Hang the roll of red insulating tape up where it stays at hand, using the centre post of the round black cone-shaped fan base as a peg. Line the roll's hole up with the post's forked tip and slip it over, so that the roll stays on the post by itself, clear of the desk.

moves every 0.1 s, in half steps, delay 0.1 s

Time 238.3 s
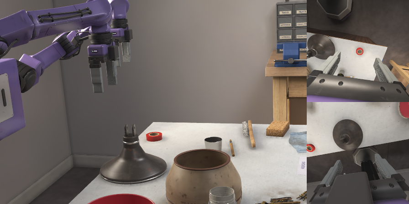C513 R460567586500600500470500405094e395521534 L467563674500600500530500595094e408547720

hold
R496500489 L506508501
R488500474 L515522501
R476500447 L531544499
R466500422 L545566499
R456500400 L555586500
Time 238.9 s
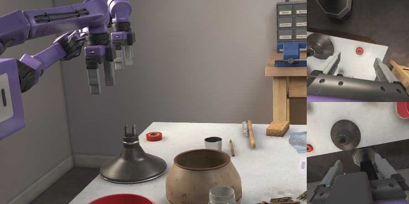C513 R457567579500600500470500405094e392520526 L471569674500600500530500595094e410548720

R452500387 L560600499
R452498391 L559610501
R456498400 L555616501
R465500419 L550620501
R473500439 L546622502
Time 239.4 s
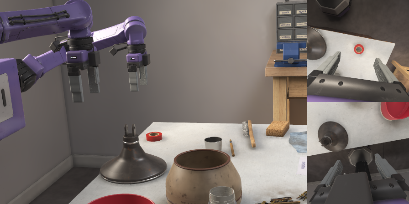C513 R448567558501600501470501405094e381519506 L483592674499600500530500595094e414553718

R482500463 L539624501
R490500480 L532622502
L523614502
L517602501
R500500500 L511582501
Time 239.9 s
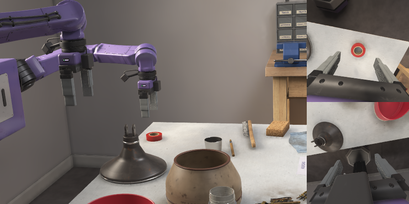C513 R446567553500600500470500405094e378519503 L489617675499600500530500595094e417556717

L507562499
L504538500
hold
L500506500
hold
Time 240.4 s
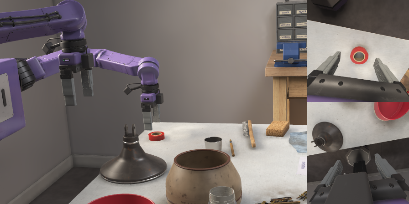C513 R446567553500600500470500405094e379519503 L491625675500600500530500595094e419558716

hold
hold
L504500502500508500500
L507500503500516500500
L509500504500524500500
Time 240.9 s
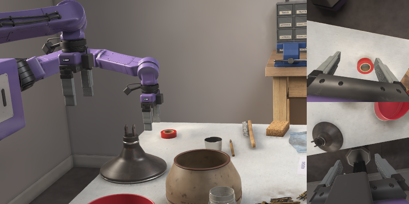C513 R446567553500600500470500405094e379519503 L491625675500600500533500594094e419558716

L512500503500528500500
L514498504500532500500
L518498504500536500500
L519498507500538500500
L521500508500540500500
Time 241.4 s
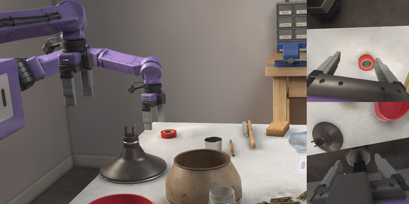C513 R446567553500600500470500405094e379519503 L494625676500600500555500584094e421557714

L521500508500542500500
L523500507500544500500
L525498507500546500500
L527498508500548500500
L527500508501548498500
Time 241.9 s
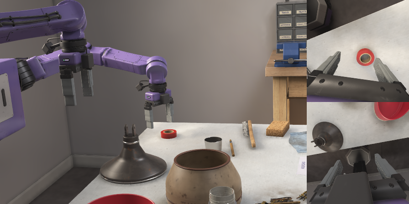C513 R446567553500600500470500405094e379519503 L499625677499600500579501562094e424556711

L528504511501548498500
L524510509500548500500
L519516507500548500500
L512520503500548500500
L506524501500548500500
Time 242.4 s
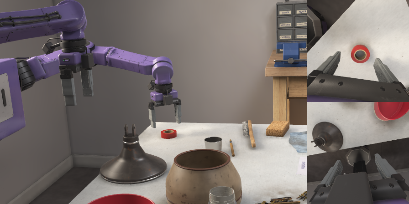C513 R446567553500600500470500405094e379519503 L504628679499600500595501530094e427556708

L502524501501546498500
L500522500500544500500
L500522500500542500500
L500520500500542500500
L500520500500538500500
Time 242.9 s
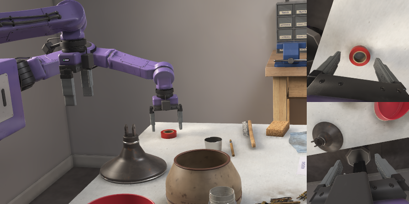C513 R446567553500600500470500405094e379519503 L504632679499600500600501498094e428557707

L500516500500536500500
L500516500500532500500
L500514500500530500500
L500514500500524500500
L500512500500518500500
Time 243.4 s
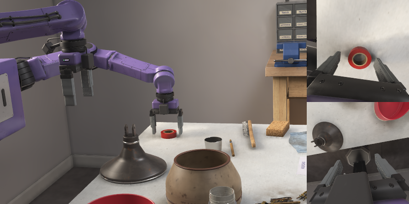C513 R446567553500600500470500405094e379519503 L504636679500600500597501474094e429558706

L498510499
L498508499
L500506500
L500504500
hold
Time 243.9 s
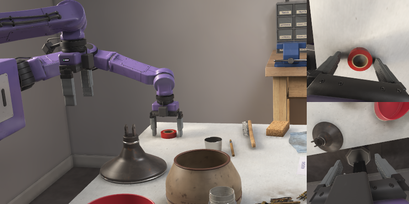C513 R446567553500600500470500405094e379519503 L504638679499600500595501470094e429558706

hold
hold
L500500500500502500460
L500500500500502500460
L500500500500500500460
L500500500500500500486
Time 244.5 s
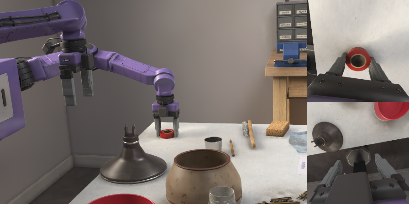C513 R446567553500600500470500405094e379519503 L504638679500600500595501470061e429558706

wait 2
L498490499500502500500
L499474497500506500500
L496446489500512500500
L493420477500520500500
L486402458500528500500
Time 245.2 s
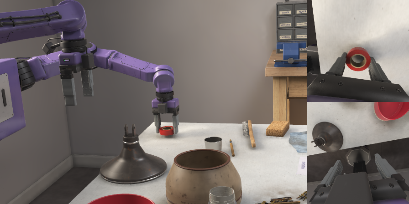C513 R446567553500600500470500405094e379519503 L504631678500600500593500464061e428556707

L480394440500532500500
L475396422500536500500
L472404409500540500500
L468414399499544502500
L467422392499546502500
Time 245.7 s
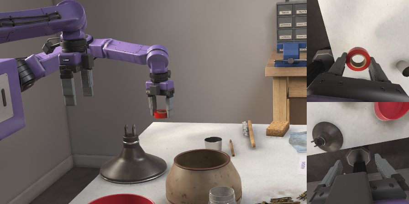C513 R446567553500600500470500405094e379519503 L499610662500600500580500440061e427547705

L465430386499546502500
L464438384500546500500e520470458
L461446380500546500500
L460452378500548500500
L461460376500548500500
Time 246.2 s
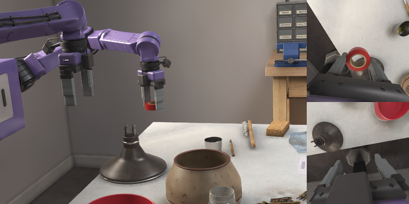C513 R446567553500600500470500405094e379519503 L491597637500600501555501417061e432540696

L462464374497546501500
L460474373497542501500
L460482373497540501500
L461494380500538500500
L466504393500536500500
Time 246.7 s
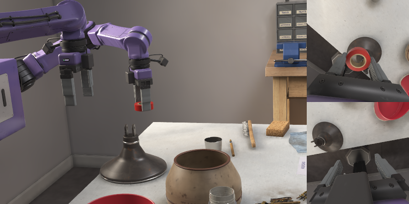C513 R446567553500600500470500405094e379519503 L484591610500600500527500404061e437535680

L474512415500530500500
L481516438498524499500
L487514461498516499500
L493508481
hold
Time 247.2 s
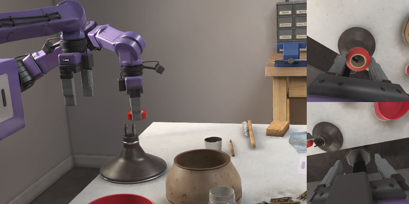C513 R446567553500600500470500405094e379519503 L480594597500600500510500401061e440535671

hold
L500500500
hold
L500502500
L498510499
L498520499
L497524501
L497526501
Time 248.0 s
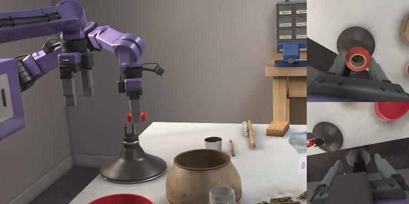C513 R446567553500600500470500405094e379519503 L480596597500600500510500401061e440537671

L497522501501500498500
L497520501
L497516501
L497516501
L498512499500508500500
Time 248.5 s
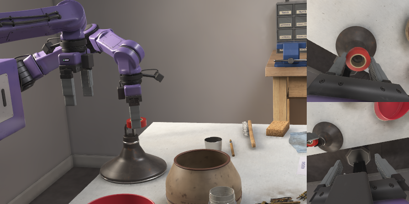C513 R446567553500600500470500405094e379519503 L479601597501600501510500401061e441538671

L498508499500516500500
L500504500500522500500
L500506500500526500500
L500506500500526500500
L500506500500526500500
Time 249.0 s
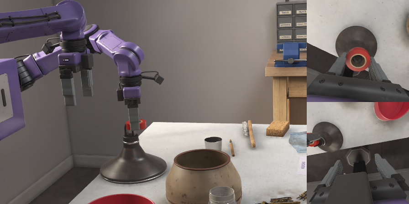C513 R446567553500600500470500405094e379519503 L479601597501600500499501400061e441538671

L500506500500526500500
L501506503500526500500
L501506503500520500500
hold
hold
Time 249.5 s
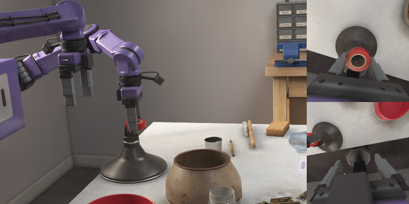C513 R446567553500600500470500405094e379519503 L479601597501600500484500401061e441538672

L500506500
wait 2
L500506500499494502500
L500504500499488502500
L500504500502480501500
L500504500502478501500
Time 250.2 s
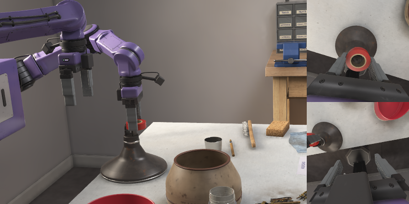C513 R446567553500600500470500405094e379519503 L479602597500600500489500401061e441538672

L500504500501476498500
L500502500500476500500
L501502498500476500500
L501502498500476500500
L501502498500482500500
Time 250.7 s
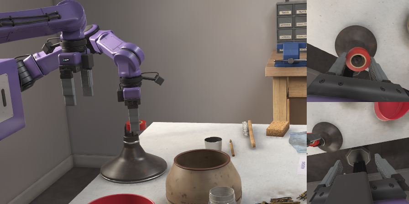C513 R446567553500600500470500405094e379519503 L479602597500600501506501400061e441539671

L500502500
hold
L500500500500502500500
hold
hold
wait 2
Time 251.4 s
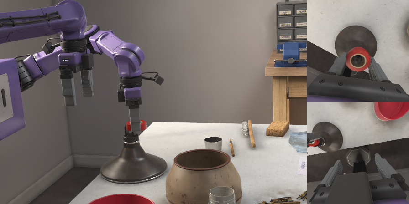C513 R446567553500600500470500405094e379519503 L479602597500600501508501400061e441539671

hold
L500500500
L500502500499498497500
L500502500498496495500
L500502500499492493500
L500502500500492496500
hold
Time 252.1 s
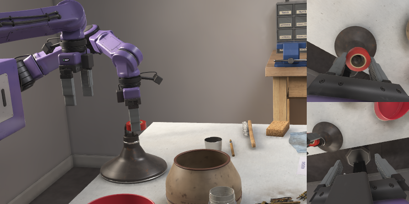C513 R446567553500600500470500405094e379519503 L479602597503600500511500401061e441538672

L501502498500496500500
L501502498500498500500
L501502498500504500500
L500504500500508500500
L500508500
L500510500
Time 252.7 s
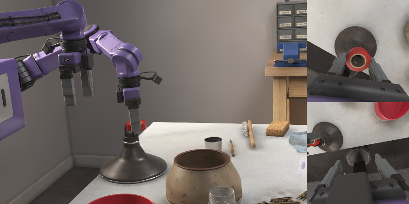C513 R446567553500600500470500405094e379519503 L479603597503600500509500400061e441539672

L500512500
L500512500
L500514500
L500514500
L500514500
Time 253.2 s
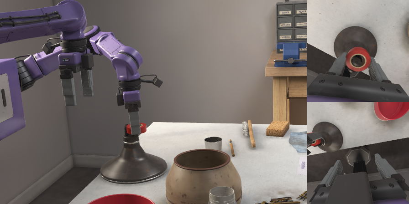C513 R446567553500600500470500405094e379519503 L479605597503600500508500400061e441540672

L500512500
L500512500
L500510500
hold
hold
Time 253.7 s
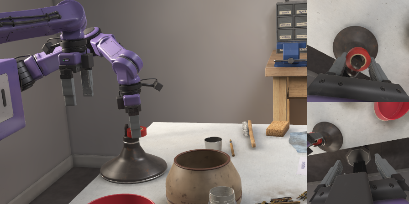C513 R446567553500600500470500405094e379519503 L479608597503600500508500400061e442541672

L500502500500500500534
hold
hold
hold
L500498500
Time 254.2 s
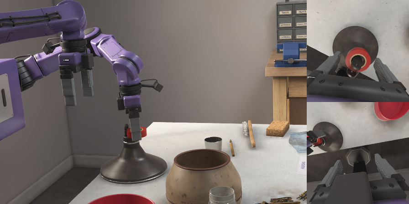C513 R446567553500600500470500405094e379519503 L479608597503600500508500400094e442541672

L500484500
L500464500
L498436499
L498416499
L497406501
L497408501
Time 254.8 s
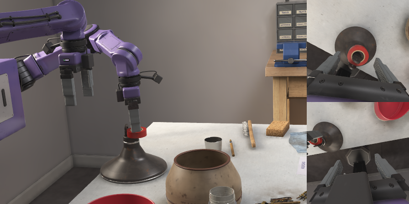C513 R446567553500600500470500405094e379519503 L479597597504600500508500400094e440535672

L500422500
L500438500
L500460500
hold
hold
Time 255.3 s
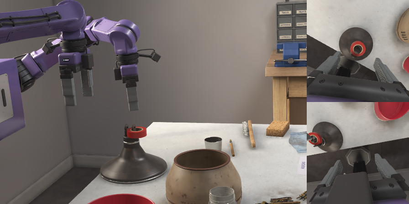C513 R446567553500600500470500405094e379519503 L479583597503600500508500400094e437530671

hold
hold
hold
hold
hold
